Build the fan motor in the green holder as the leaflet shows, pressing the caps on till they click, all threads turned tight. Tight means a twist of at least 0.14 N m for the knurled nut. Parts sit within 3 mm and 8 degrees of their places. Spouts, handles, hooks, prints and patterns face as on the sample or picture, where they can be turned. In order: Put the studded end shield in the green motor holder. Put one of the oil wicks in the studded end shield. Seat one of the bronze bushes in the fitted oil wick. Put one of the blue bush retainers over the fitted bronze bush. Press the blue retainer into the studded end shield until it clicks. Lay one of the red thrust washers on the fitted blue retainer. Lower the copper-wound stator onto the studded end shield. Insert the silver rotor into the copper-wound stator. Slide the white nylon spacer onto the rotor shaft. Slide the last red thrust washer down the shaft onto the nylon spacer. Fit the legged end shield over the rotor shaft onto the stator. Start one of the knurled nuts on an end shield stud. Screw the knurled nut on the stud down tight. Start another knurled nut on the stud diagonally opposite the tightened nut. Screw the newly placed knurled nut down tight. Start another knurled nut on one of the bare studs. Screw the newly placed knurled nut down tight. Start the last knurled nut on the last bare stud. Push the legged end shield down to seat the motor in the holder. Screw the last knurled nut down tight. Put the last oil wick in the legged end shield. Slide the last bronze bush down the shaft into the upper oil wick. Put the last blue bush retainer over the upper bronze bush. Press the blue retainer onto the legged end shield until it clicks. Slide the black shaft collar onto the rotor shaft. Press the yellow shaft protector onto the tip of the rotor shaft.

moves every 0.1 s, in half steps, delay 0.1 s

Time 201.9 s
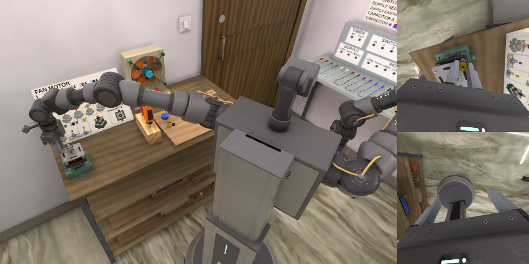C542 R645718435500600500581500442110e683602420 L351711447500600500503500600020e424630446

L500500500500556500500
L500500500500554500500
L500500500500554500500
L500500500500550500500
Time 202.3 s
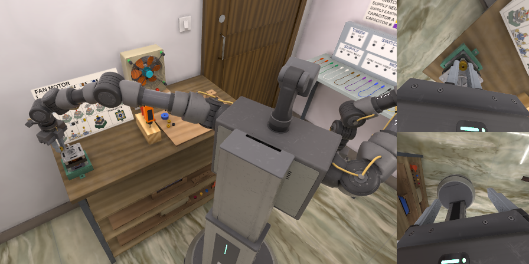C542 R645718435500600500581500442110e683602420 L352711447500600500537500593019e424630446

L500500500500538500500
L500500500500528500500
L500500500500520500500
L500500500500498500500
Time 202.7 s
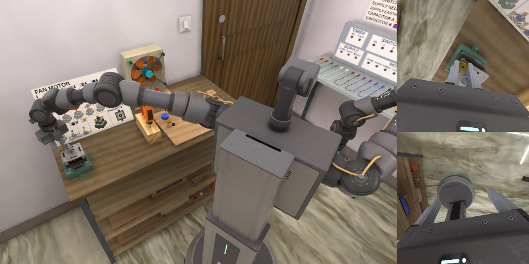C542 R645718435500600500581500442110e683602420 L351711447500600500559500581019e424630446

hold
hold
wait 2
L500500500500498500512
L500498500
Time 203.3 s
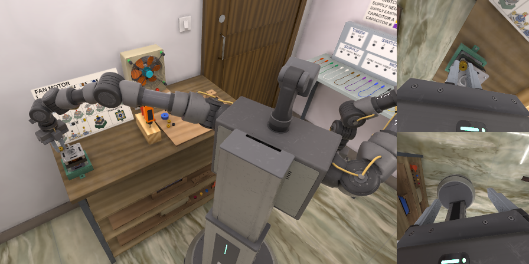C542 R645718435500600500581500442110e683602420 L351711447500600500557500582019e424630446

L500488500
L503476501500498500500
L512468512500494500500
L525466528500488500500
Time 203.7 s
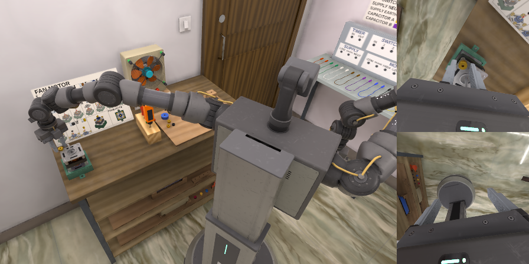C542 R645718435500600500581500442110e683602420 L352708448500600500556500583031e425626446

L541468549500484500500
L555476569500480500500
L566484581500478500500
L571490588500476500508
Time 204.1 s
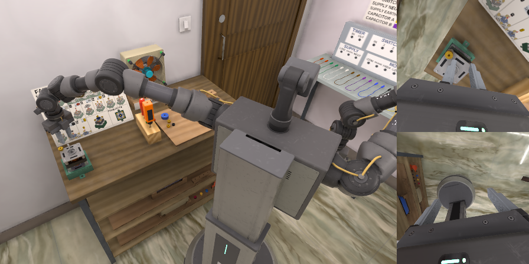C542 R645718435500600500581500442110e682602420 L359703457500600500548500588031e429616449

L573494591502476499500
L571496592502474499500
L569498593502474499500
L568500594502476499500
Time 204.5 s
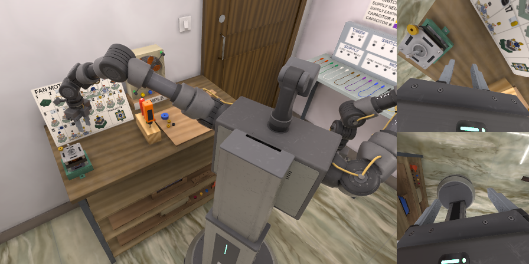C542 R645718435500600500581500442110e682602420 L376701478499600500529500596039e435604453

L568502594501476497500
L568502596499474498500
L568502596500474500500
L567502597502476499500
